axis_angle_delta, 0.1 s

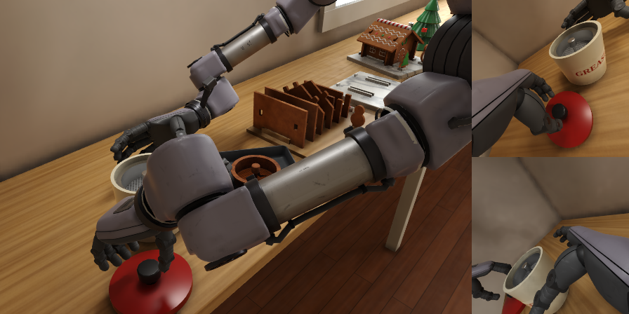R 352 -16 917, 25 93 -28, 97 -25 0, 96, tips 15 -32 110, 28 126 111, 5 126 112, -18 126 108, -43 119 90. L 374 203 892, 0 0 -100, -76 64 0, 47, tips 15 -16 125, 23 -78 125, 5 -78 125, -14 -78 121, -35 -78 110. Base. Camera 316 600 1321, -16 -81 -56, -98 20 -1

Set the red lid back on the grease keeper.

right position: 0.0 0.0 0.0; thumb: 0.0 0.0 0.0; middle: 0.0 0.0 0.0; ring: 0.0 0.0 -0.1; little: 0.0 0.2 -0.2
left position: 0.0 0.0 -1.9; rotation: 0.11 -0.97 0.21 0.1; gripper: 4.5; thumb: 0.0 -0.2 0.0; index: 0.0 0.1 0.0; middle: 0.0 0.2 0.0; ring: 0.0 0.0 0.0; little: 0.0 0.0 -0.1
base: 0.0 0.0 0.0
